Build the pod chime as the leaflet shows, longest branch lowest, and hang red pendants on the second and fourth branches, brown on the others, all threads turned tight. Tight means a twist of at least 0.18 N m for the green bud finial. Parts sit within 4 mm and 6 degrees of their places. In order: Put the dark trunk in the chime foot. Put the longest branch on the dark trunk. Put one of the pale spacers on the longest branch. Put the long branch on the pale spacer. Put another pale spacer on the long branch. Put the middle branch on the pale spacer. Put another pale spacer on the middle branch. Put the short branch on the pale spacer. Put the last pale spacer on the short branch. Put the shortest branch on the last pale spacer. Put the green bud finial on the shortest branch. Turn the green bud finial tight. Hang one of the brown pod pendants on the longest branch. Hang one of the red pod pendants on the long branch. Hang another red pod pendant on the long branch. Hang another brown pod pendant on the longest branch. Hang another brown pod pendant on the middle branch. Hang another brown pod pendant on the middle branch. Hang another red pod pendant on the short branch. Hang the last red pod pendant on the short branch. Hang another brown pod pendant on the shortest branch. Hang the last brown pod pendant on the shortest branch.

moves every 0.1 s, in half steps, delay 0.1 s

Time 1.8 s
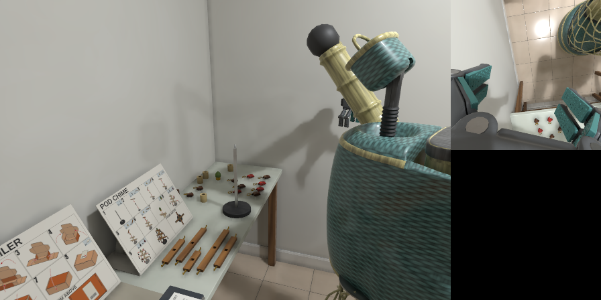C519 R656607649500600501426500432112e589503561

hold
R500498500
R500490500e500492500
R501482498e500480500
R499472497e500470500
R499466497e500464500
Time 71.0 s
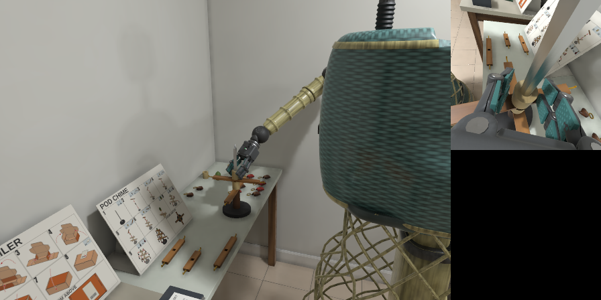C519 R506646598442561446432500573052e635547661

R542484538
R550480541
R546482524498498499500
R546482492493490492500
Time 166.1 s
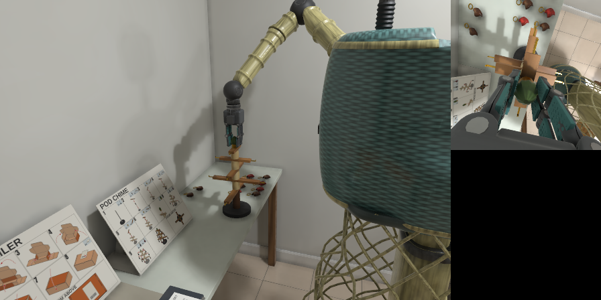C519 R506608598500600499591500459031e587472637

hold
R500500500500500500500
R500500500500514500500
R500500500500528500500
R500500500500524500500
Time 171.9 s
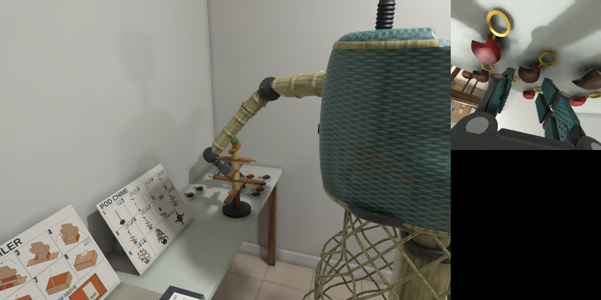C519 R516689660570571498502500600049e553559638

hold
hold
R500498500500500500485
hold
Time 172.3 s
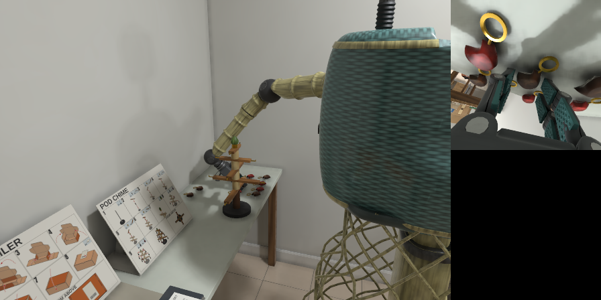C519 R516690660570571498502500600049e553559638

R501500498
hold
hold
hold
R500474500
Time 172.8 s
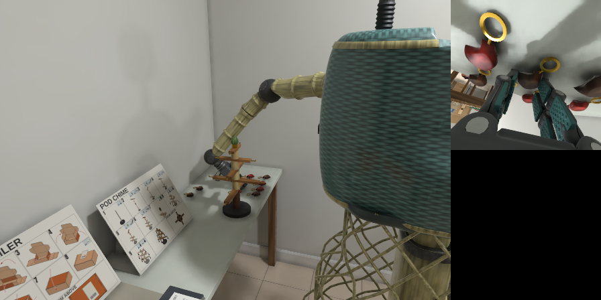C519 R516690660570571498502500600036e553559638

R497452498
R483446493505498507500
R470456485509498517500
R442456473516498528500
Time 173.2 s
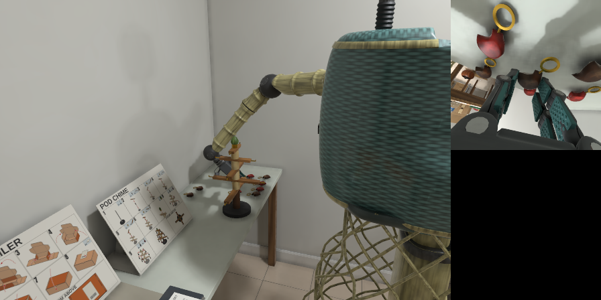C519 R514682659567574501501498600036e555549641

R418454462523498536500
R402450450531498543500
R397452443533502547500
R396458436534506545500
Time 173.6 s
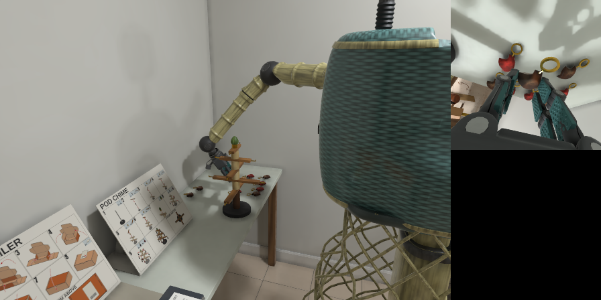C519 R496672651545588517503480598036e553532640

R397466431535510543500
R400474426535516543500
R405480420533522542500
R413486411533530540500e424484431
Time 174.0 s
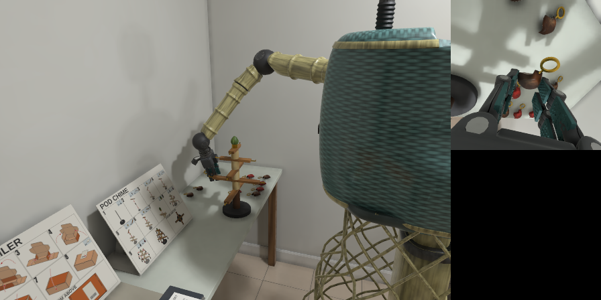C519 R474665636518591538521459589036e540523630

R423494402532536537500e421502424
R438506399528542535500
R455516393526546531500
R476522389523550527500
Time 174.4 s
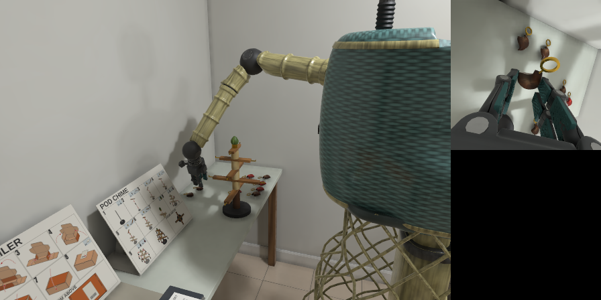C519 R459665615507584554556452568036e523525613

R493526388521554524500
R513530385519556520500
R530530384516556516500
R547528386515552513500
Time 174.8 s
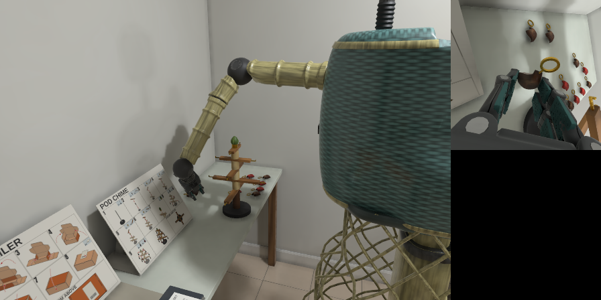C519 R459671590517577562584456532036e511535596

R557526390515548511500
R565522395516546509500
R571518398515542506500
R574512404513538505500
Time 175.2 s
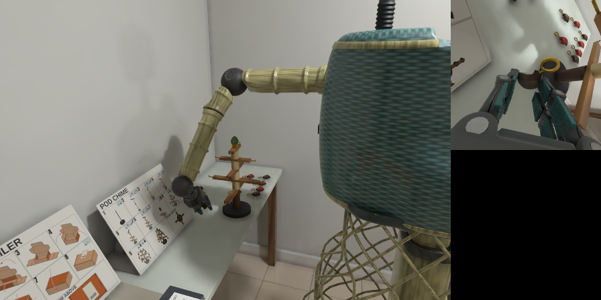C519 R471676567532572561592462496036e506543585

R571506414511532504500
R558502436507524504500
R542502455505516503500
R522500478
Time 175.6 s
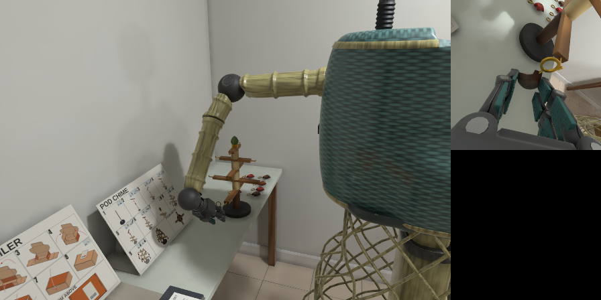C519 R485678550542569559591467474036e504546580

hold
hold
hold
hold
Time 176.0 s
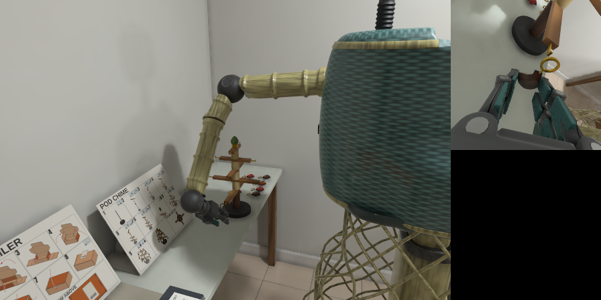C519 R487678548543569558590467472036e504546580

hold
R507502516
R514506531499500497500
R513508533
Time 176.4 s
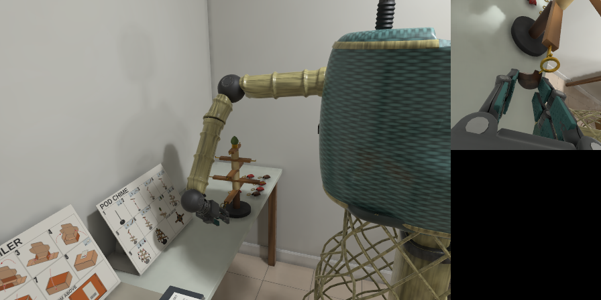C519 R488678552544569558590466472036e505546582

R508508526
R506510517
R505510512
R503506506
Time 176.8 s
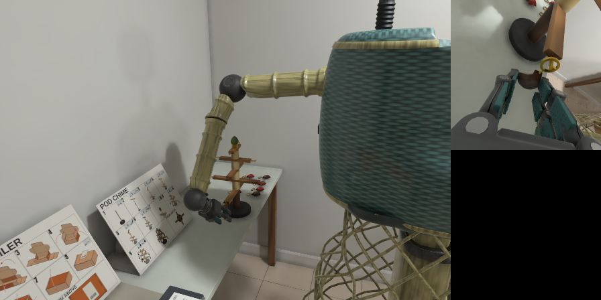C519 R490681556544568558590466472036e506547585

hold
hold
hold
R501500498500502500500
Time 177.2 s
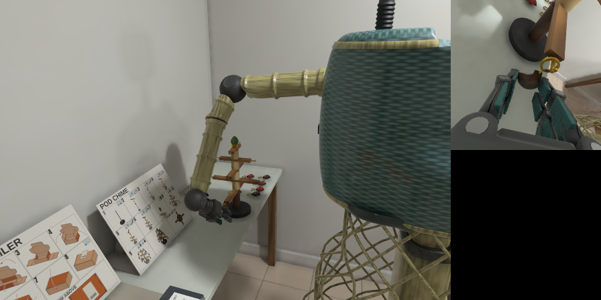C519 R490681556544568558590466472036e506547585

R501502498
hold
R501500498500500500514
hold
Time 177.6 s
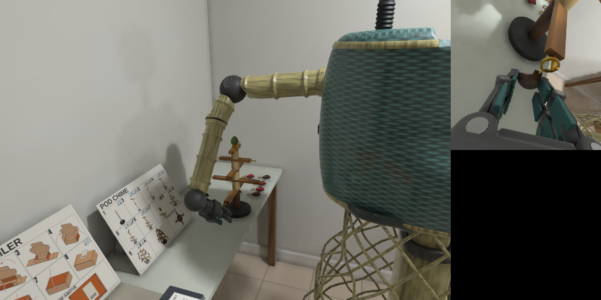C519 R490681556545568558590466472037e506548585

hold
hold
hold
hold
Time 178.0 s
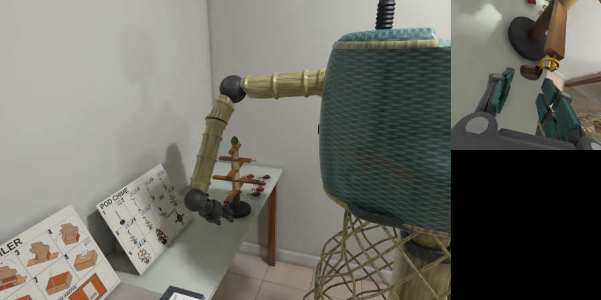C519 R490681556545569558590466472050e506548585

hold
hold
hold
hold
